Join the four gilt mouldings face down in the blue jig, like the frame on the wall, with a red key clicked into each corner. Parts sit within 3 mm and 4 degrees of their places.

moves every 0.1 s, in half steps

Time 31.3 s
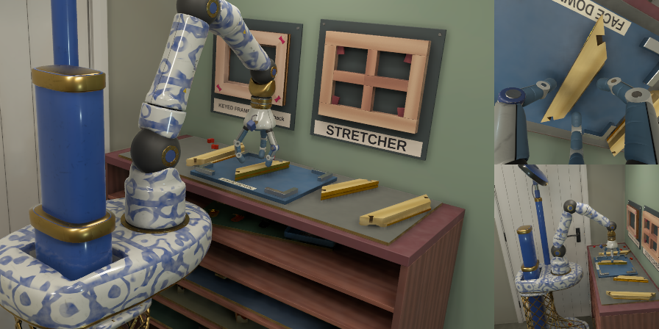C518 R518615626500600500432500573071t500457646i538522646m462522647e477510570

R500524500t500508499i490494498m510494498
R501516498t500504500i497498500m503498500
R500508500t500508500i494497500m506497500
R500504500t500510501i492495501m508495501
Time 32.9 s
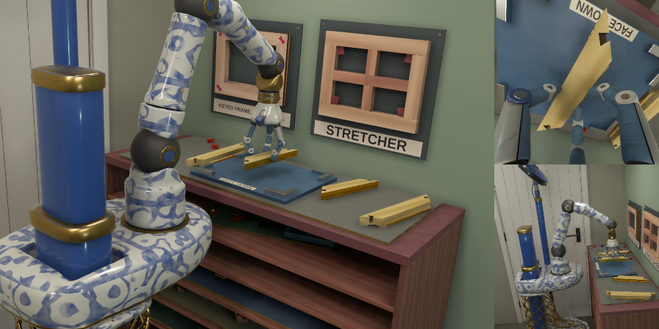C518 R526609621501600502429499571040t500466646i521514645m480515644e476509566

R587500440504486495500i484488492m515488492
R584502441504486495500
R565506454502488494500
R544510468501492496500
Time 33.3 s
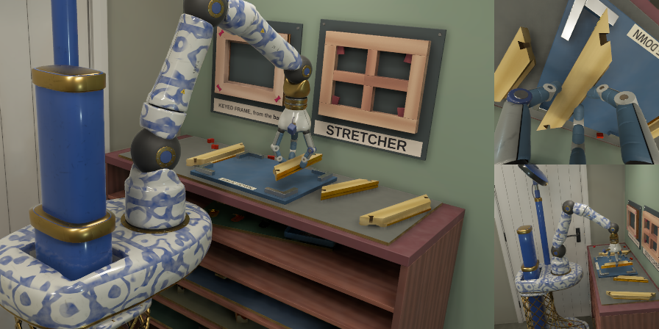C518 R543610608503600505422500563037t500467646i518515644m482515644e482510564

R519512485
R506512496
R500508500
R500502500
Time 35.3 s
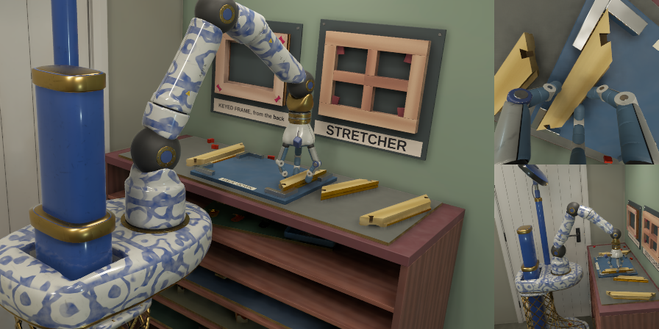C518 R546619607505600497421506562038t500466647i518516644m482515644e487513568

Rt500499500i502500500m498500500
Rt500498500i502501500m498501500
Rt500498500i502501500m498501500
Rt500495500i508503501m492503501
Rt500494500i512504502m488504502
Rt500497500i511503502m489503502
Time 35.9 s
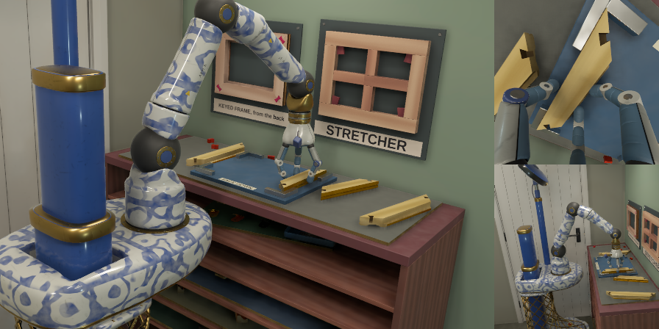C518 R546619606505600497421506562052t500460647i525518645m475518645e487513568

Rt500501500i508501501m492501501
Ri505500501
Ri504500501
Ri503500501m498500501
Ri503500501
Ri503500500m499500500
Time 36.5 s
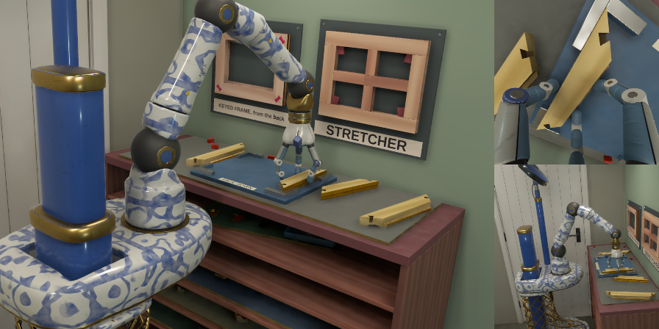C518 R546619606505600497421506562062t500461647i533519647m466519647e487513568

R501500498t500498500i505502500m498501500
R501494498t500495500i508504500m495503500
R500486500i508504500
R502472501500502500500t500497500i503502500m497502500
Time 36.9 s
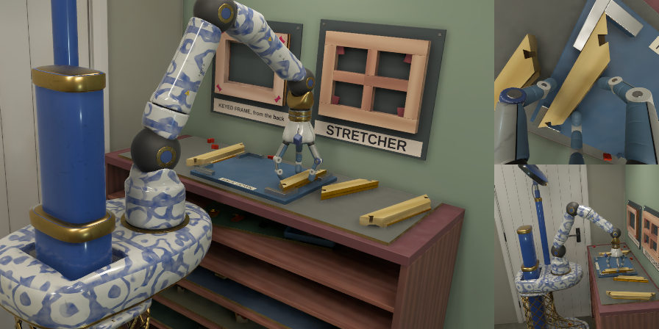C518 R546617606505600497422506562073t500456647i540523647m463522647e486513568

R511462499i499500500
R533462496501508503500
R556466495501516503500
R580480492503522503500
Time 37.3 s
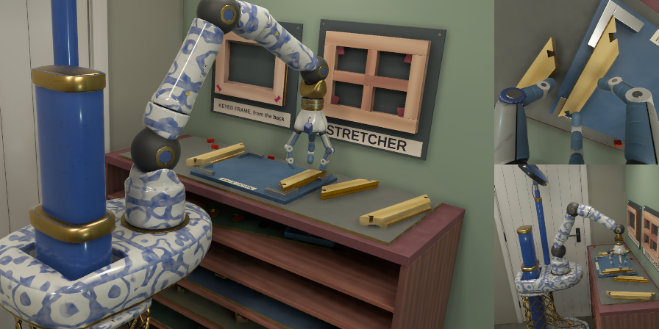C518 R555609605503600497427504569072t500456647i539522647m462522647e488513567

R595494491503524503500
R597502491504526501500i499500500
R587504492504524501500
R561512492504516501500
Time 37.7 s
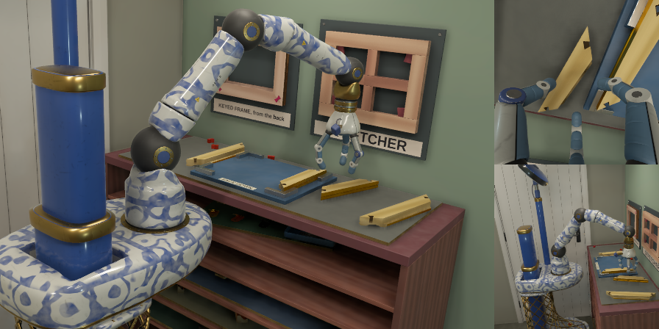C518 R575609603500600499441501581072t500456647i538522647m462522647e503522571

R535520495502508501500
R515518499501504498500
R504514501
hold
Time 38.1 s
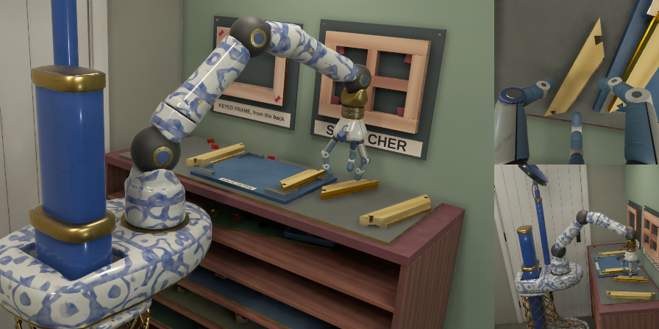C518 R578613603500600500443500582072t500456647i538522647m462522647e507526572

R498502499
hold
hold
R499506502
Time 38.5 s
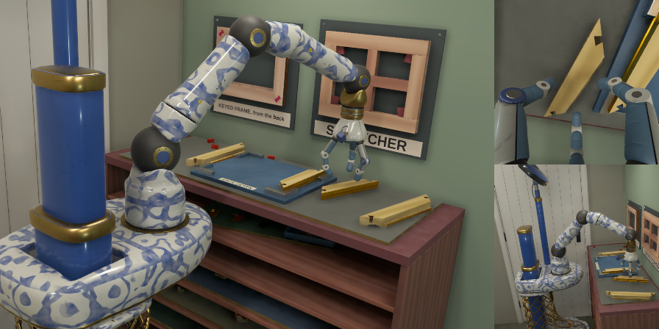C518 R578613603500600500443500582072t500456647i538522647m462522647e507525572

R499514502
R500522500
R500528500t500503500i498498500m503498500
R500528500i497498499m503498499
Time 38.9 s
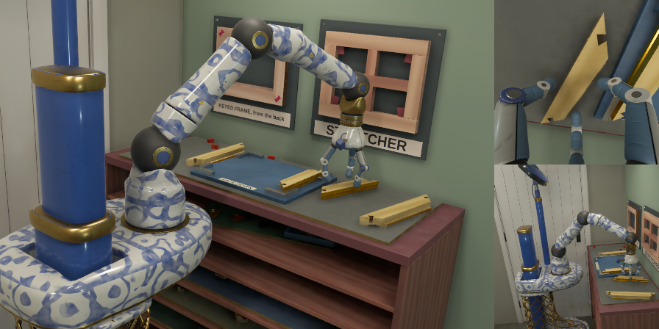C518 R578619603500600500443500582070t500457647i538522647m463521647e508527572

R500524500t500508499i490494498m510494498
R500516500t500504500i496498500m503498500
R500508500t500508500i494496501m506496501
Rt500511500i492495501m508495501
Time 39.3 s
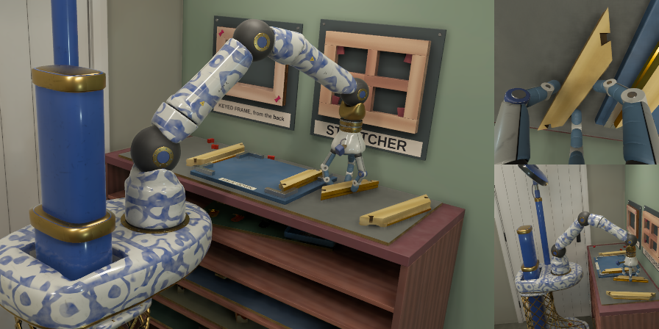C518 R578622603500600500443500582055t500465647i531518647m469518647e509528573

Rt500512500i490494500m510494500
Rt500504499i494497498m506497498
Rt500511495i487492494m513491494
Rt500518492i480486489m520486489
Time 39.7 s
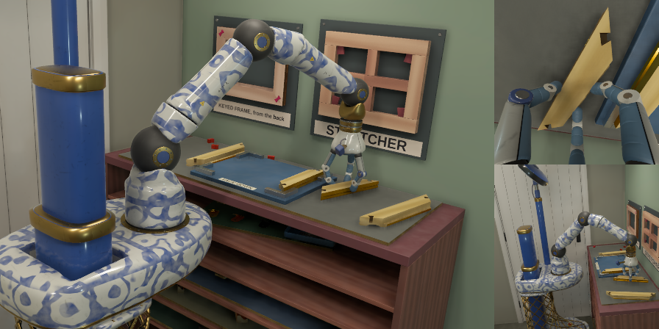C518 R578622603500600500443500582046t500467647i525516645m475516646e509528573

R500492500t500519492
R500482500t500522492i484487493m518485491
R500470500i488486494m513486493
R497458501500502500500t500521493m513485493
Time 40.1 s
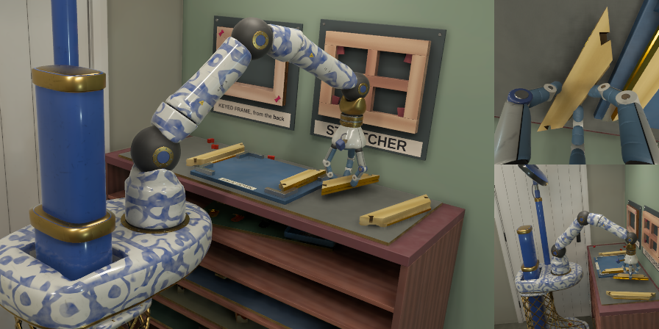C518 R578617603501600500443500582041t500467646i521515645m479516644e508527572

R491454503500508500500
R482458509500520500500i489485493m512484493
R467470517502536501500
R451484522502552501500i489484493m511483493
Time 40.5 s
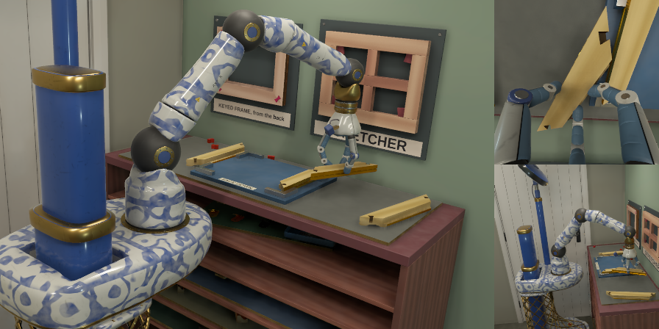C518 R572609606501600501462499593041t500466647i521514644m479515644e503523572

R443494528500560500500
R442498530500562500500t500522492i490485494m510483494
R440498529502564501500
R438498528502564501500
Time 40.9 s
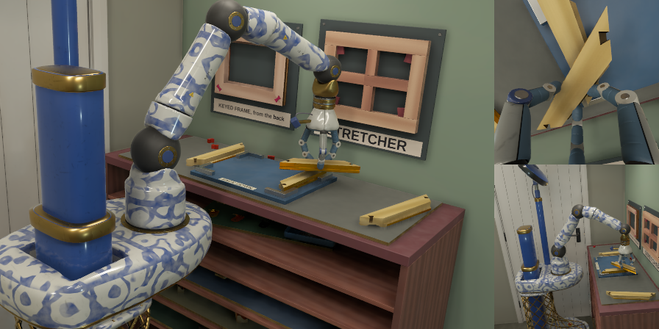C518 R559609613502600501510498600041t500466647i521514645m478514645e493518574

R443500528502564501500i492484494m510484493
R443500528501564503500i484489491m517489490
R440498529501564503500
R440498529502562501500
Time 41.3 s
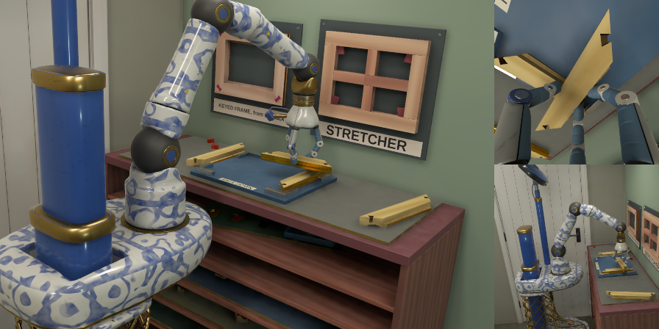C518 R546609619502600502556497583037t500467647i518515644m483515643e484514575

R440498529504564501500i486486492m512488493
R441500527504564501500i487488493m512488493
R443498528501564503500
R442498530501564503500
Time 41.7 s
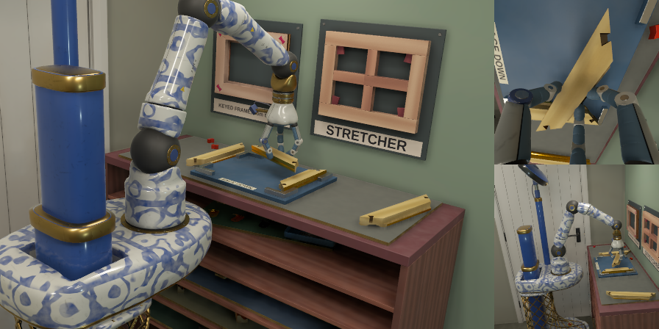C518 R533609626503600503588496546037t500467647i517516643m483515643e477512575

R440500529504564501500
R441500527504564501500
R441498527503564503500
R442498530503564503500
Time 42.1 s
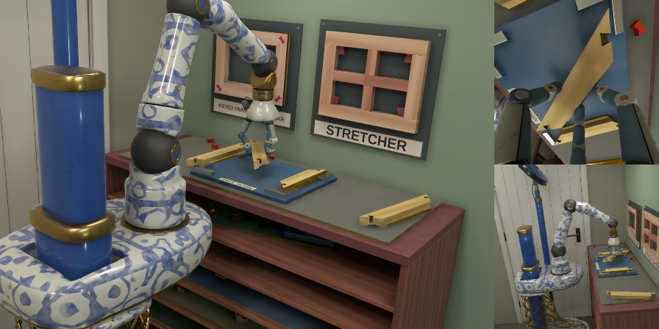C518 R519609632503600504600497499036t500467647i517516643m483515643e471510574

R442498530503564503500i489487493
R443498528503564503500
R443500528503562503500
R446500525503556503500
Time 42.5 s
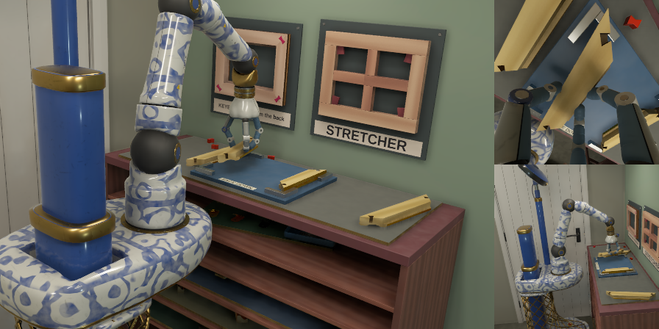C518 R507609639504600504588499453036t500467647i517516643m484515643e466510575

R460506519502542501500
R475512511502528501500
R490514505
R497510501
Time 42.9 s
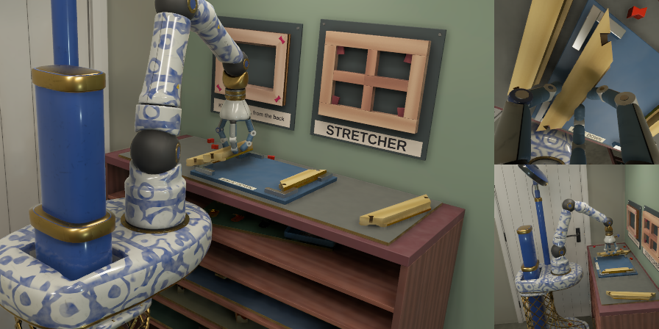C518 R502612641504600505579500438036t500467647i517516643m484515643e464510576

R500506500
hold
hold
R501498498500502500500
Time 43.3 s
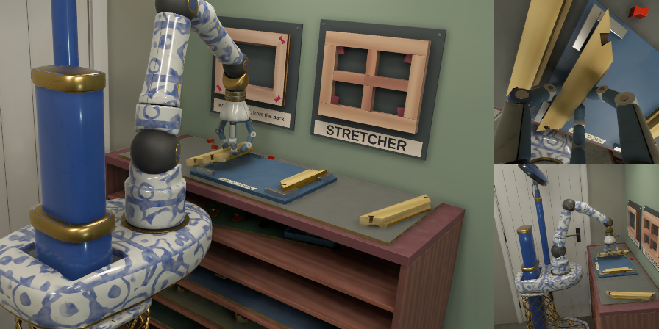C518 R502612641504600505579500438036t500467647i517516643m484515643e464510576

Ri489486493m511487493
R500500500
R500500500502500501500
R503506499506498506500
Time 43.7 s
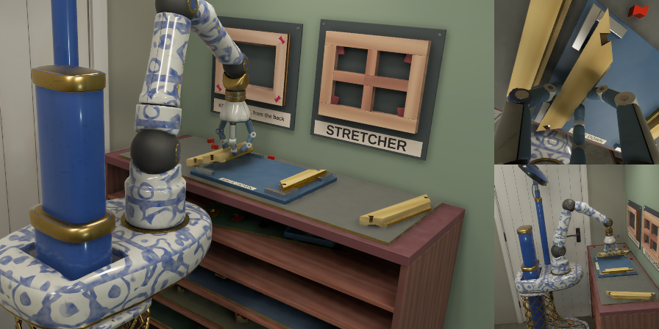C518 R502612641503600506578501438036t500467647i517515643m484515643e464510576

R503514497511496510500
R503516499508498507500
R500514500
R498512499
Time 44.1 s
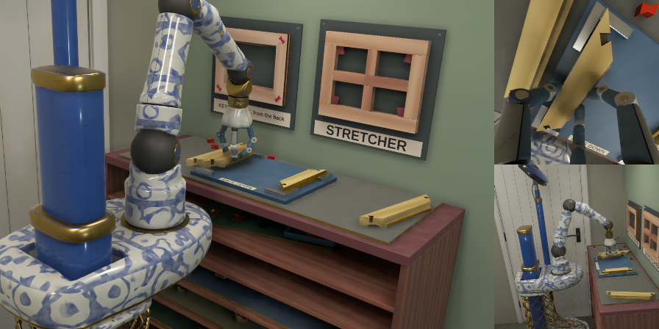C518 R502616641499599510579507439036t500467647i517515643m484515643e465510576

R499510497
R499508497499500502500
R500508500497500503500
R500508500494500504500
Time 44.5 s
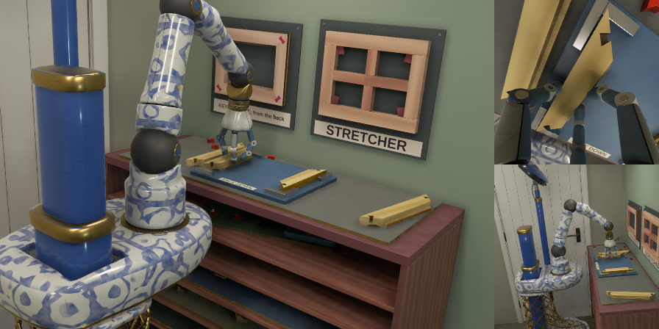C518 R502618641497600509579507439036t500467647i517515643m484515643e466511578

R499506502494500504500i490485493
R501504504497500503500
R501506503497500503500t500516495i492489496m509491496e497506516
Rt500506499i497496499m503497499
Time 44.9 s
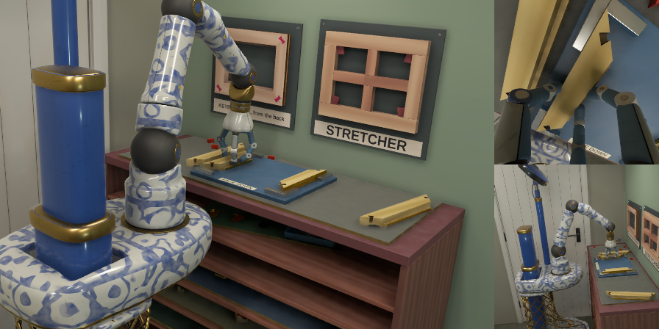C518 R502619641495600506579508439037t500467647i517515644m484515643e466513581

Rt500499500i500501500m499500500
Rt500499500i501501500m499500500
Rt500498500i501501500m498501500
Rt500498500i502501500m498501500
Rt500495500i508503501m492503501
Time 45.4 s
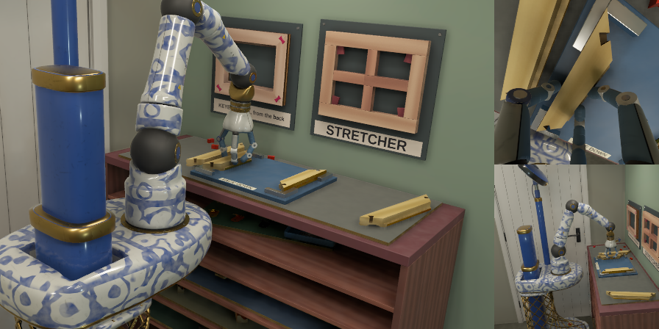C518 R502619641495600506579508439042t500463647i519517644m481517643e466513582

Rt500495499i513503501m487503502
Rt500497499i512503502m488503502
Rt500501500i511502502m488502503
Rt500501500i506500502m489502503
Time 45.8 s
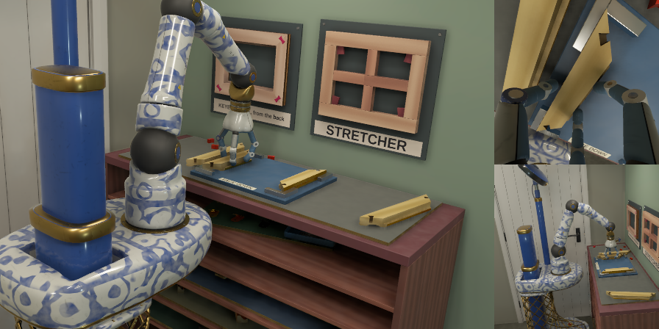C518 R502619641495600506579508439058t500460647i532520646m471519645e466513581

Ri505500501m489502502
Ri503500501m489502502
hold
Rm492502502
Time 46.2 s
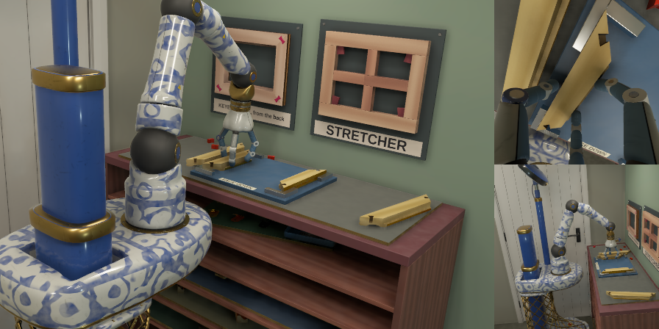C518 R502619641495600506579508439064t500461646i535520647m465519646e466513582

R498502499t500497500i505502500m490504502
R498496499t500495500i506503500m489505501
R498486499t500496500i503502500
R496470505m497502500
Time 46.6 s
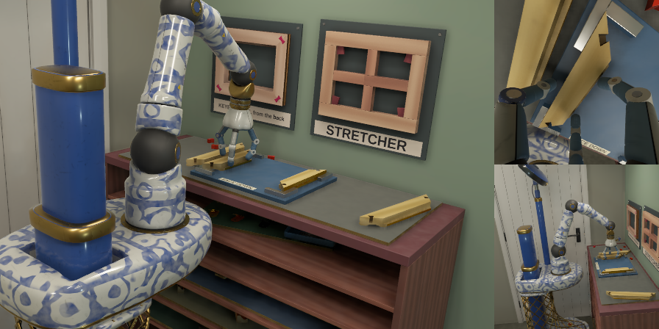C518 R502617641495600506579508439077t500457646i539522647m455524647e466512581

R495458515499500497500i499500500m505499499
R485460539497498497500m507498499
R474468567495498496500
R466482586494498494500
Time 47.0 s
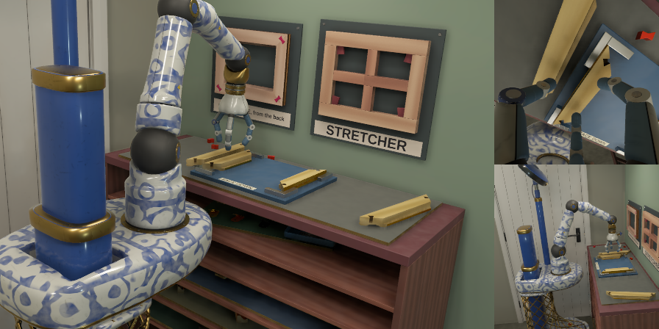C518 R498609652498600503579503439073t500456646i539522647m461522646e464513583

R464498587496498494500
R472512569497498497500
R484520543
R494520519501500498500
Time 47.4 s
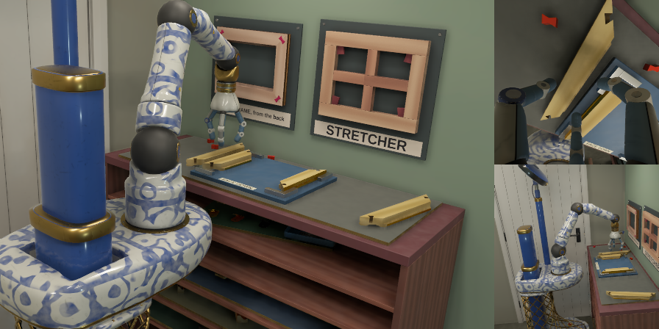C518 R492611665500600500580500440072t500456646i539522647m461522646e462520595

R499516504
hold
hold
R500500500
hold
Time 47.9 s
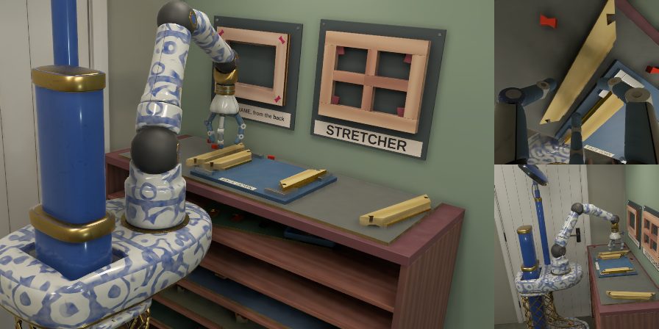C518 R492613666501600500580499440072t500456646i539522647m461522646e462520596

R500502500
R500506500
R500514500
R500522500
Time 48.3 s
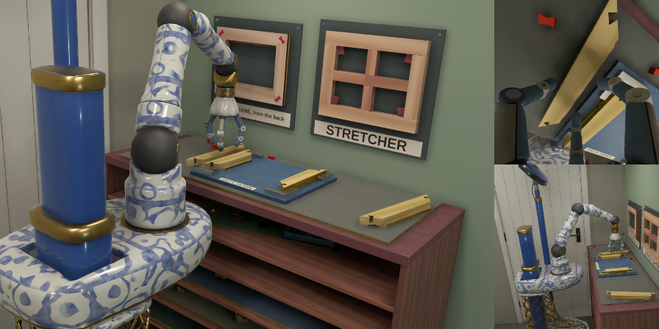C518 R492615666501600500580499440072t500456646i539522647m461522646e462521597

R498526499t500503500i497499500m502499500
R500526500t500502500i496498499m503499500
R501524498t500508499i490494498m510495499
R501518498t500504500i497498500m504498500
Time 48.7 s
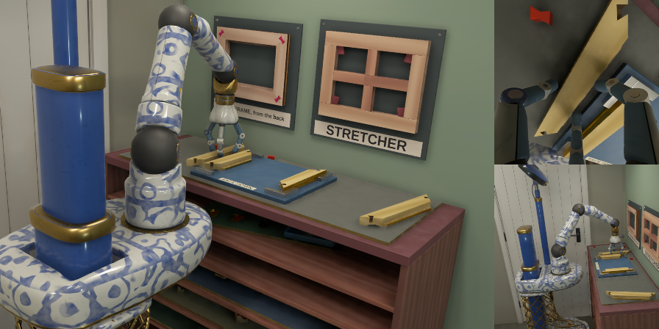C518 R492621666501600500580499440061t500461646i533519646m467519646e462522599

R500508500t500508500i494496500m506496500
R500502500t500511501i492495501m508495501
Rt500511500i490494500m510494500
Rt500502499i497498499m503498499
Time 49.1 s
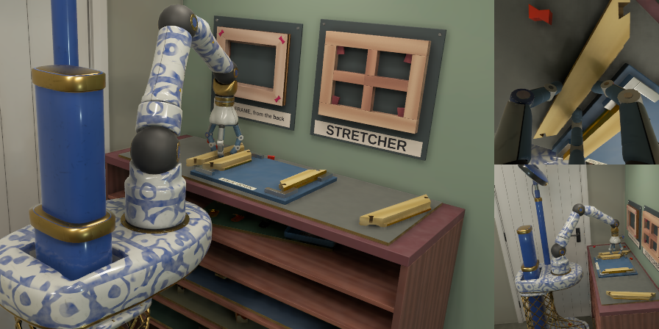C518 R492622666501600500580500440050t500467648i528517647m472517647e462523599

Rt500508496i489493495m510493495
Rt500516493i482488491m518488491
R500492500t500519493i480487491m520487491
R500480500t500521492i482486491m518487492
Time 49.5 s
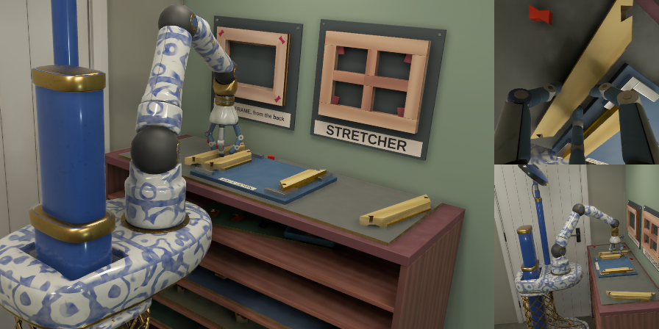C518 R492621666501600500580499440040t500467646i521516644m480515644e462522599

R501466498t500522492i485485492m512488494
R501454496500496500500i489485494m509487495
R506452483500486500500t500520493m509486495
R511458466500474500500i490484494
